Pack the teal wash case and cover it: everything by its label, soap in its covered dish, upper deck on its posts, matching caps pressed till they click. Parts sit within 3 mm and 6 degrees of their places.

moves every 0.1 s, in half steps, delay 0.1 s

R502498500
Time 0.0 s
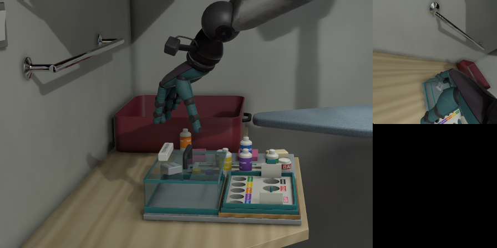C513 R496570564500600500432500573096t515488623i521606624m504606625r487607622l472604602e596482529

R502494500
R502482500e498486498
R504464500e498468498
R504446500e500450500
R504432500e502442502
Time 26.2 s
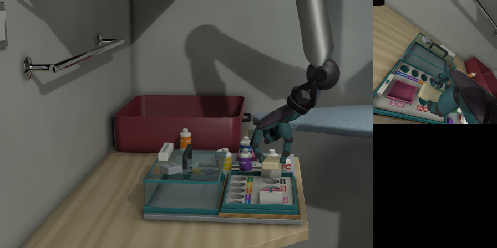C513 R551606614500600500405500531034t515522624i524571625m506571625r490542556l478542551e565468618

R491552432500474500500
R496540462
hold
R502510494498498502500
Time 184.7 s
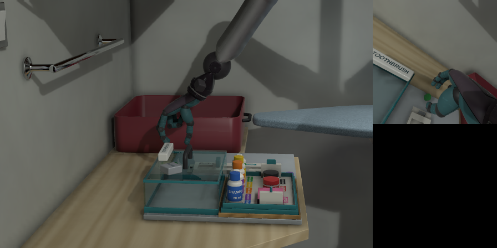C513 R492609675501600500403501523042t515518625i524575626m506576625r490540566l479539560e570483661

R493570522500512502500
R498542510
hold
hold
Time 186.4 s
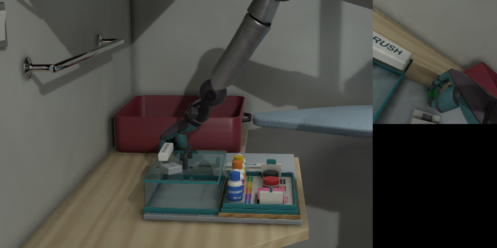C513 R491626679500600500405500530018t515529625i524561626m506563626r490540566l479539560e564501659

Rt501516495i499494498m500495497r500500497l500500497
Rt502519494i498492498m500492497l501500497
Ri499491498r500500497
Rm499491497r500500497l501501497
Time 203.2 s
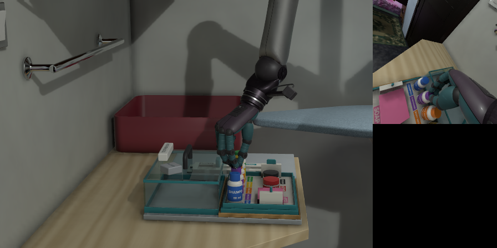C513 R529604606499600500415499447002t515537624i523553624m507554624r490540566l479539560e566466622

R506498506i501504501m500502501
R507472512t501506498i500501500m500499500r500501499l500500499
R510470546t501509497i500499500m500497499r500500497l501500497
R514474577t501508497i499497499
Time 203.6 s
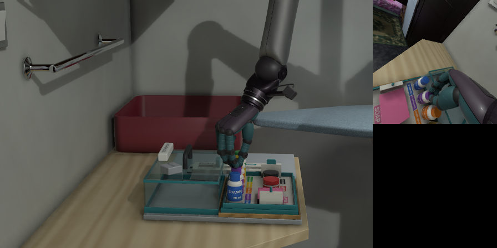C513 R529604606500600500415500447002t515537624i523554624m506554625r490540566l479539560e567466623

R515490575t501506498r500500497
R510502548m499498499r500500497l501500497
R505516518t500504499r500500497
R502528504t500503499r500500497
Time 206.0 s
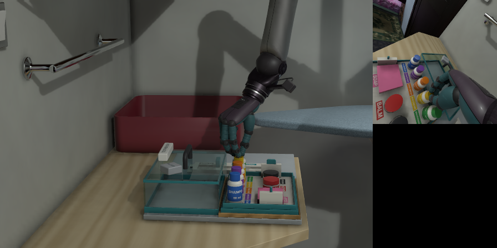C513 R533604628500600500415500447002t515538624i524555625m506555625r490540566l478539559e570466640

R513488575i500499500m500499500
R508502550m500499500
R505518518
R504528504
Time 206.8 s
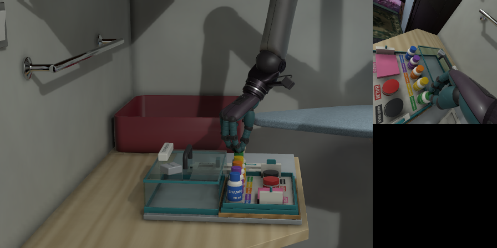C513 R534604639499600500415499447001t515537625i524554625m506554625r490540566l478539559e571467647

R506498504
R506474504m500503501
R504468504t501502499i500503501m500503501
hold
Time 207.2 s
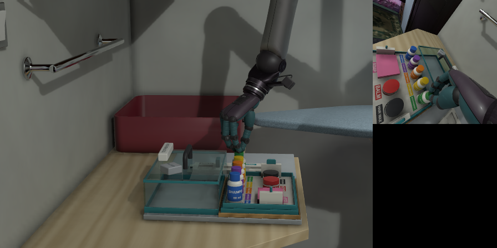C513 R534604639500600500415500447002t515538625i524554625m506555625r490540566l478539559e572466647

Rt500499500i500499500m500499500
Ri500499500m500499500
hold
hold
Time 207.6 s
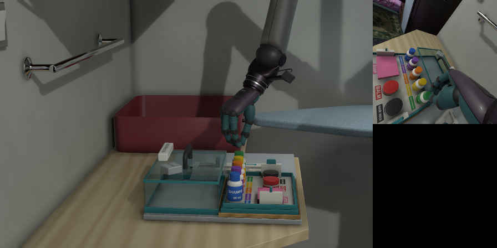C513 R534600639500600500415500447002t515538624i524555626m506556626r490540566l478539559e573463646

R518494495
R536492490
R567504481
R591522474e490512494
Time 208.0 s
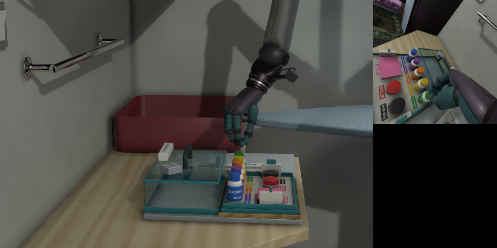C513 R537600638500600500415500447003t515538624i524555626m506556626r490540566l478539559e574462646

R599548471e472540499
R587568476e460564502
R559570483e460570506
R534560492e468564507
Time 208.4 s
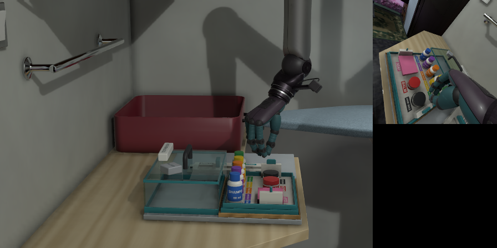C513 R551607634500600500415500447003t515538624i524555626m506556626r490540566l478539559e571467646

R516550497e474554507
R508544500e478548507
R504540500e482544505
R502534500e486538505
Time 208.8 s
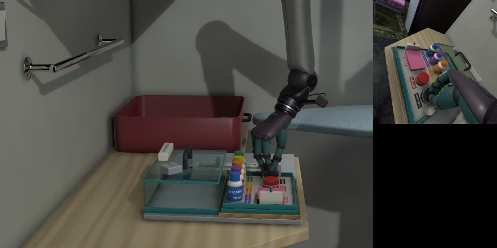C513 R554616633500600500415500447003t515538624i524555626m506555625r490540566l478539559e566476647

R502528502t500501500e490530504
R502522502e492524502
R502498502e502498500
R502476498t500502500i500501500e510474494
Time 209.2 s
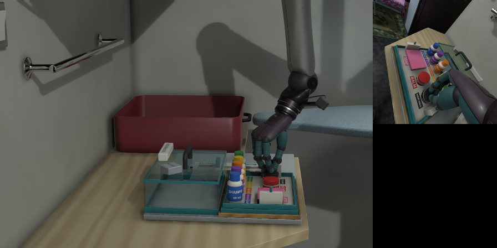C513 R554616633500600500415500447002t515537624i524555625m506555625r490540566l478539559e566478647

R499470474e507470480
R496474448t500501500e498476462
R495486426e490488448
R494496422t500499500e483498443
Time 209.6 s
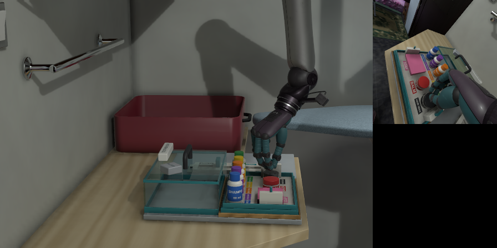C513 R553613629500600500415500447001t515539624i524556625m506555625r490540566l478539559e566474644

R495502442e486504457
R499506468e489510474
R501518488e487522489
R502528498
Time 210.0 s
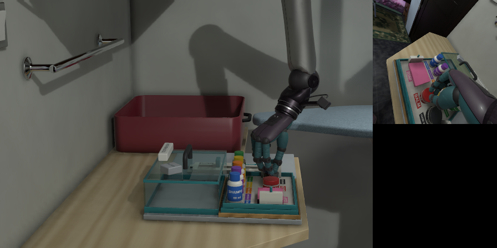C513 R552613620500600500415500447002t515538624i524556625m506555625r490540566l478539559e564474637

R502534500
R502532500
R502528500
R502522500
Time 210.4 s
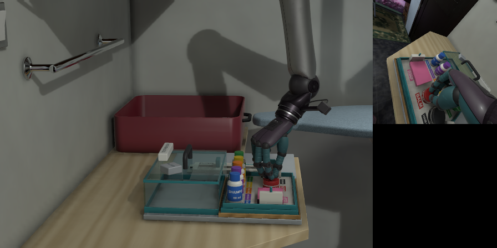C513 R552616620500600500415500447002t515538624i523555625m506555625r490540566l478539559e562478636

R502498500
R502474502t500501500
R502470500m501501500
R502472500
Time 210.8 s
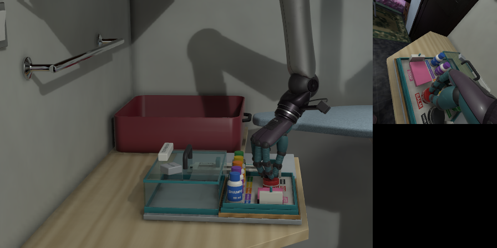C513 R552615620501600500415501447002t515538624i523555625m506555625r490540566l478539559e563477636

hold
hold
R502496502m499500500
hold
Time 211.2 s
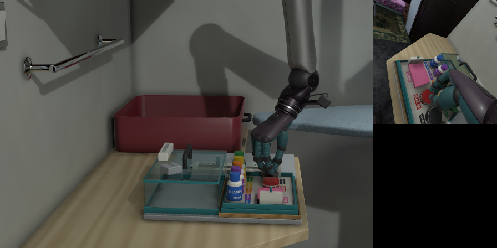C513 R552612619500600500415500447002t515538624i523555625m507556625r490540566l478539559e564474636

R502488504t500487500i500512500m500512500
R500472506500498500500t500475500i500524500m500524500
R493448518498492500500t500465500i500533500m500529500
R482426541498480500500t500466500i500537500m500531501
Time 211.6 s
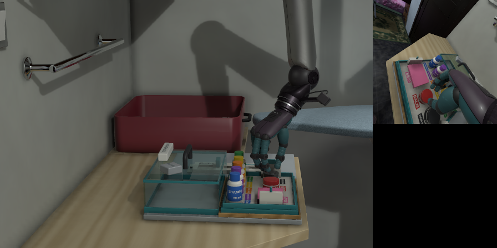C513 R552611620500600500415500447023t515528625i524566625m506566625r490540566l478539559e565472637

R471420567498470500500t501477500i500524500m500527500e567424555
R462428590500460500500t500487499e561440553
R457446604502456500500t500493499i500503499m500508499e540468540
R455464610502452500500e515496527
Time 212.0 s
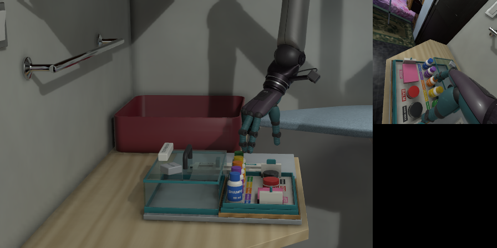C513 R546598630500600499426499433093t515494624i524601626m506602626r490540566l478539559e574461644

R455480610502450500500
R457494610502450498500i500501500
R459506608502450498500
R459518608500450498500
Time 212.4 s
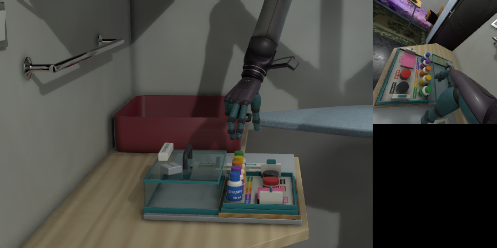C513 R538595648499600500447499416096t515490624i524603625m506603625r490540566l478539559e575462648

R457532608500450498500
R457548608500452500500
R458566596500456500500
R466586582502464500500
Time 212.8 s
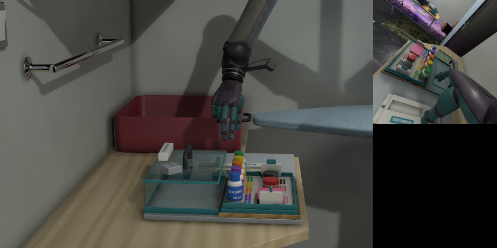C513 R531600665500600499472499404096t515490624i524603625m506603625r490540566l478539559e569475653

R477588557502474500500
R487578533
R495554514500492502500
hold
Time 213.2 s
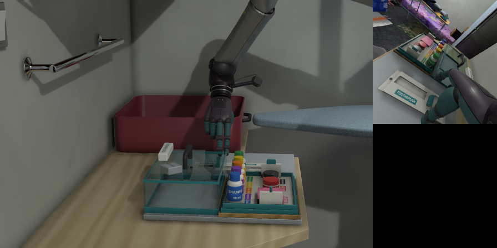C513 R527614674501600500485500401096t515490624i524603625m506603625r490540566l478539559e566495659

R500512500
hold
hold
hold
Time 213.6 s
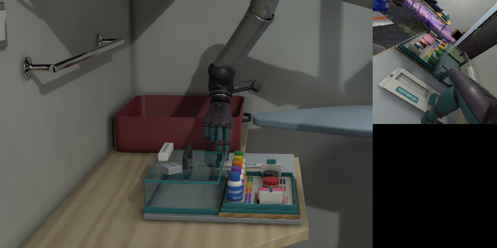C513 R526616674500600499486500401096t515490624i524603625m506603625r490540566l478539559e565499660

R502512500t500506501i500496500m500495500
R504526500
R504540500t500506500i500496500m500495500
R502546502t500504500i500496500m500495500
R502544500t500503500i500495500m500495500
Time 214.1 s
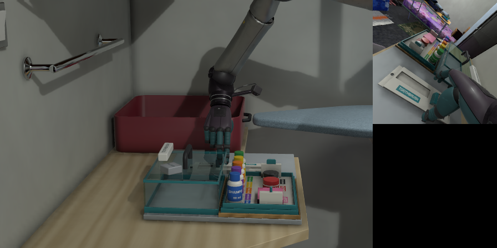C513 R527620674500600500486500401087t515496625i524599625m506598625r490540566l478539559e565502660

R502536500t500504500m500495500e505534512
R502522500t500504500i500496500m500495500e504522510
Rt500504500i500496500m500495500
Rt500504500i500495500m500495500
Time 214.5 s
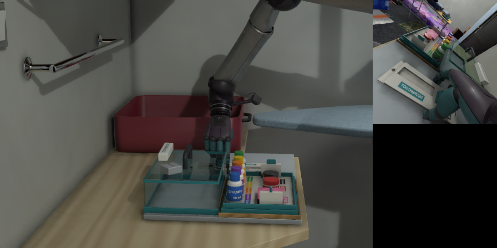C513 R527626674500600499486500401077t515501625i524593625m506592625r490540566l478539559e565507662

R502500500t500504500i500496500m500495500
Ri500496500m500495500
Rt500499500i500495500m500501500
Rt500502500i500499500m500499500
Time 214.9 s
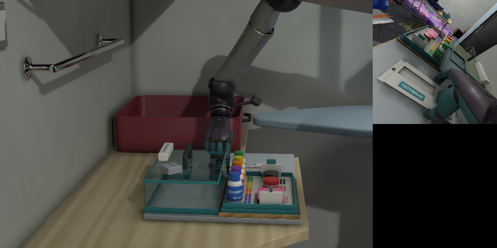C513 R526627675500600499486499401070t515503625i524588625m506588625r490540566l478539559e565508662

Rt500512500i500497500m500495499r500500498l501500499
Rt501520499i499494500m500491499r500500497l501500497
Rt501522499i499491500m500490499
Rt501522499i499489500m500488499r500500497
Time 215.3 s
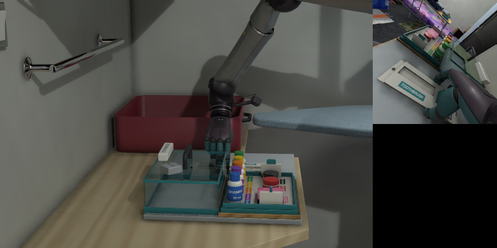C513 R527627675500600499486499401067t515505624i523588625m506588625r490540564l479539557e565508662

Ri500488500r500500497l501501498
R502498500l501501498
R502496500r500500497l500501498
R502484500
R502464500r500501497l500500498
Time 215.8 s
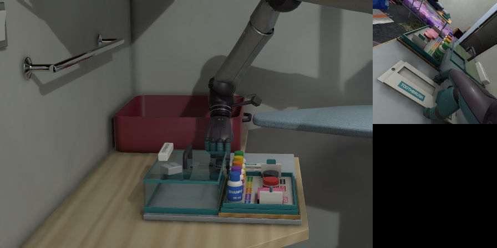C513 R527627675500600499486499401067t515505625i524587626m507587625r490540561l479540554e565508662

R504434494500506500500
R509402484500514500500r500501498l500501498
R515386467500526500500
R524390453500536500500r499501498
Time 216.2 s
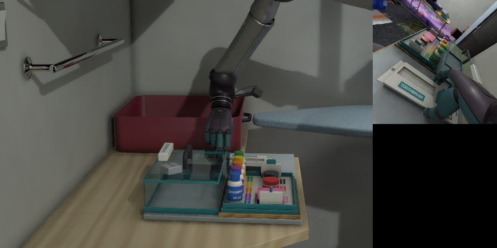C513 R527618674500600500484500401067t515505625i524587626m507587625r490541558l479540552e566499661

R529410441500544500500
R531430437500550500500
R531448435500552500500e533406476
R531460435500552498500e535418480
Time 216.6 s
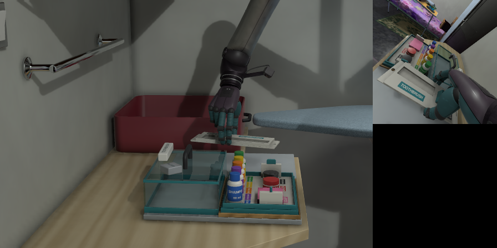C513 R530603666500600500462500408067t515505625i524587626m507587625r490542556l478541552e569478655

R531468435498552498500e535430484
R531474435498550500500
R531480435500550500500
R533484434500552500500
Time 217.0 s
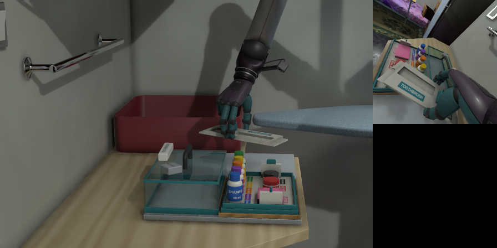C513 R535597655500600500437500423067t515505625i524587626m507587625r490542556l478541552e575466652

R533490434500552500500
R533494434500552500500
R533498434500552498500
R533502434500552498500
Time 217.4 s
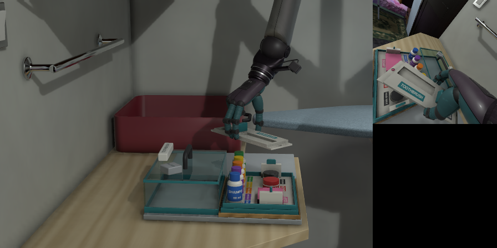C513 R539595644499600500417499444067t515505625i524587626m507587625r490542556l478541552e579459651

R533506434500552498500
R533510436500552500500
R531514437500552500500
R531520439502554500500
